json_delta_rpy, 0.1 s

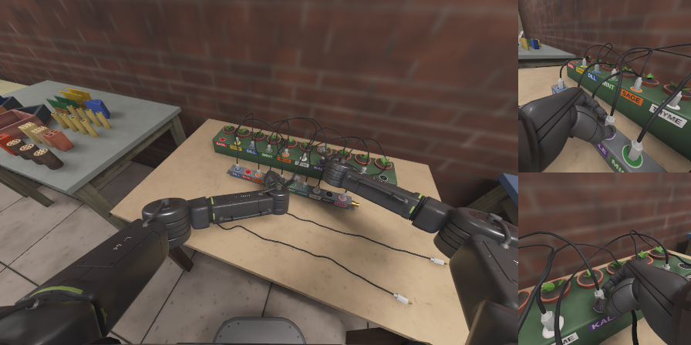R 674 -260 905, 67 31 -67, 47 -88 6, 3, tips 14 27 104, 13 48 106, 6 37 53, -9 36 47, -18 35 43. L 614 -82 861, 56 -51 -65, -72 -69 -8, 3, tips 14 -28 104, 14 -49 105, 6 -38 53, -8 -36 47, -18 -35 43. Base. Camera 133 -1 1409, 68 1 -73, 1 -100 0

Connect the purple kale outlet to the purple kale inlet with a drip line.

{"right": {"position": {"x": 0.4, "y": -0.1, "z": -2.6}, "grip": 0.00, "thumb": {"thumb_x": 0.0, "thumb_y": 3.1, "thumb_z": -2.0}, "index": {"index_x": -0.2, "index_y": -3.6, "index_z": -1.9}}, "left": {"position": {"x": -0.1, "y": -0.3, "z": -2.4}, "grip": 0.00, "thumb": {"thumb_x": 1.0, "thumb_y": -2.9, "thumb_z": -0.9}, "index": {"index_x": 1.2, "index_y": 2.7, "index_z": -1.8}}}
